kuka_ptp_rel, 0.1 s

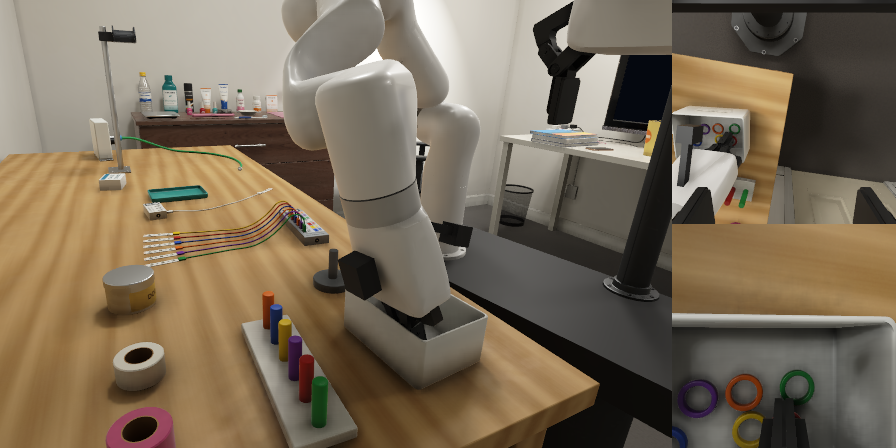R joints 156 -39 -117 112 -23 59 -129, 458 -37 34, -25 13 -96, 6 99 12, 0. L joints 46 -15 -8 114 -2 81 -141, 381 90 282, 0 0 -100, 0 100 0, 89. Camera 776 236 306, -57 -75 -34, -80 59 4

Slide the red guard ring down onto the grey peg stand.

R: PTP_REL {A1 1.20, A2 0.83, A3 -1.25, A4 -0.52, A5 0.35, A6 1.38, A7 0.06}
R: GRIP(0.4)
